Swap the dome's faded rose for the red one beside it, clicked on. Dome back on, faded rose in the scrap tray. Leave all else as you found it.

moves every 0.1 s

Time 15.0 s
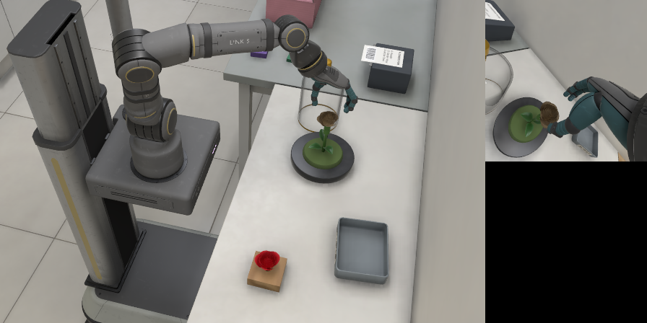C548 R556711483500600500598500481059t513503604i517575606m503575605e453665469

R500521500
R500527499t500504501i500498500m500497500
R500527499t500505501i500499500m500499500
R500523499t500510500i500496500m500498500
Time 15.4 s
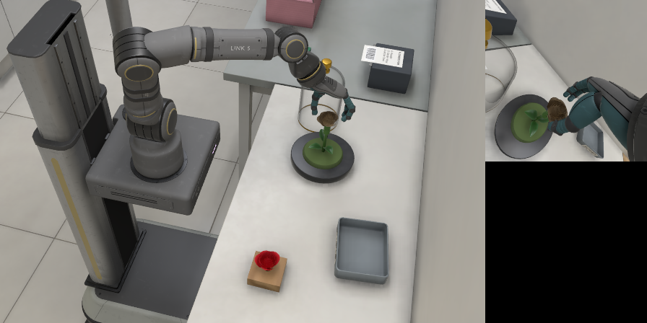C548 R556717483500600500598500481055t513506605i517574605m503574605e453665470

Rt500501500m500497500
R500507500t500505500i500496500m500496500
Rt500497500i500499500m500498500
Rt500501500i500498500m500498500
Rt500504500i500495500m500495500
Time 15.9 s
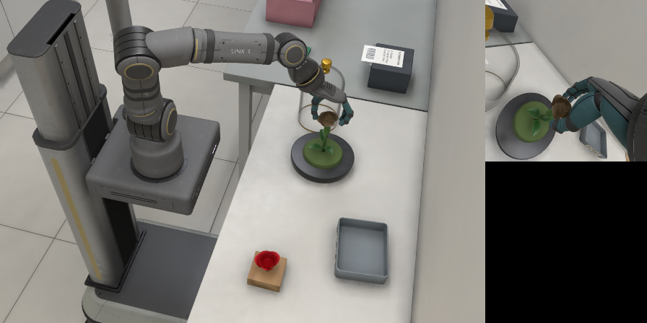C548 R556721483500600500598500481048t513510605i517571605m503571605e453665470

Rt500504500
Rt500499500i500501500m500498500
R500500499t500506499i500496499
Rt501514498i500491499m500496499
Rt501520497i500487499m500494499
Rt501518497
Rt501520496i499487498m500492498
hold
Ri499487498
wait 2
R500497499
R500494499
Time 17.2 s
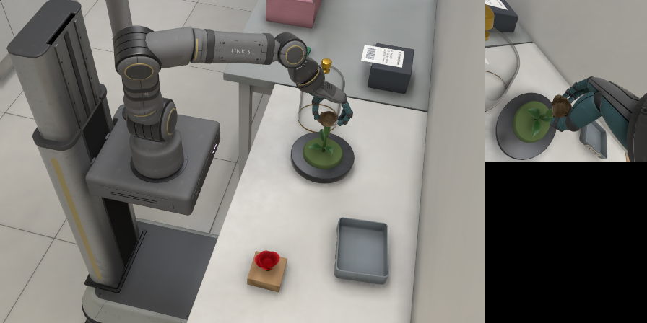C548 R556721483500600500598500481042t513513605i518567605m503568605e453665470

R501488499
R500482499
R501480500e500501495
R500480499
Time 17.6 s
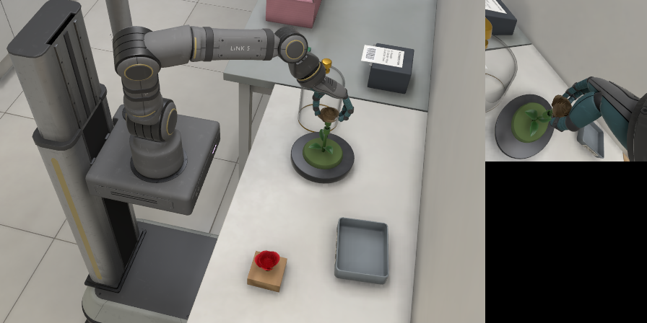C548 R556717483500600500598500481042t513513605i518567605m503567605e453665470

R500485499
hold
hold
hold
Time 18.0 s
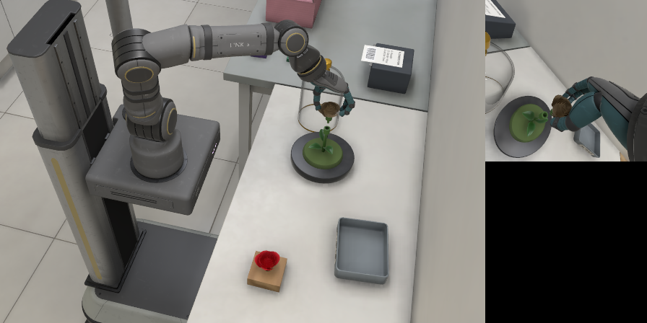C548 R556713483500600500598500481042t513513605i518567605m503567605e453665469

hold
R502502492502501500500
R504505483504502499500
R507511465509504498500
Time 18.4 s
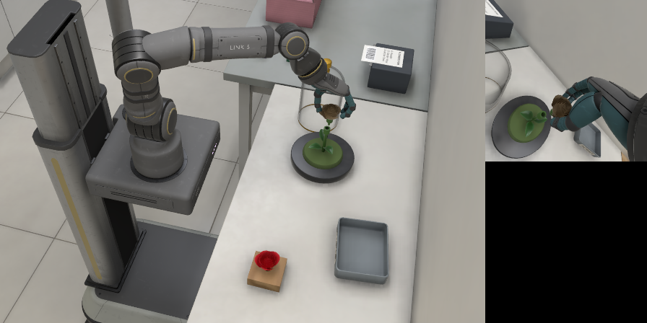C548 R556714481500600502598500480042t513513605i518567605m503567605e453665468

R510516449513506497500
R512519437516508496500e501516465
R513521431517509496500e503522459
R514523428518510495500e504527455
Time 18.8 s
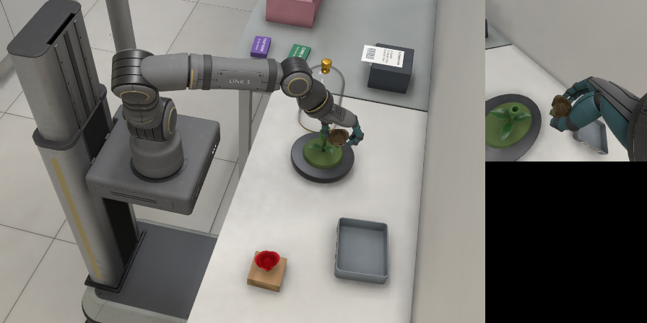C548 R559718465505599516596500474042t513513605i518567605m503567605e453669459

R513525427518510495500e505531454
R513525426518510494500
R513525427517510494500
R513525427517510493500
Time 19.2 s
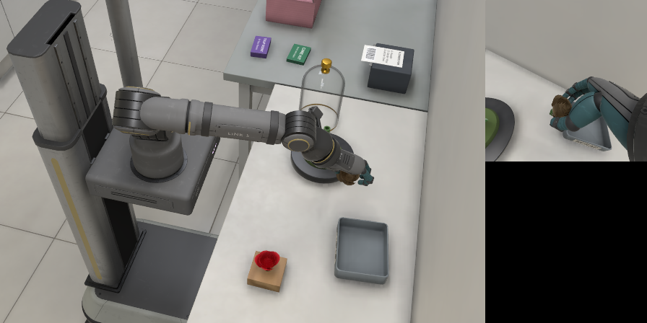C548 R564726441514592536593500463042t513513605i518567605m503567605e454680445

R513525428517510493500
R513525429516509492500
R512524433515509492500
R509521444512508493500
